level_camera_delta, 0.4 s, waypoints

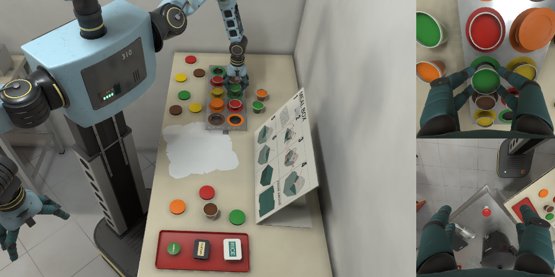R -392 761 367, 0 100 0, 66 0 75, 112, tips 19 -66 131, 19 66 131, -19 66 131, -19 -66 131. L 124 1069 1201, 0 100 0, -100 0 4, 34, tips 19 26 131, 19 -24 131, -19 -25 131, -19 26 131. Base. Camera 1134, 0 76 64, 100 0 0

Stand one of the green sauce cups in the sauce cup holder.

R500500500 L501526500500499500485t500497499i500507498m500508498r500493498 B500500500
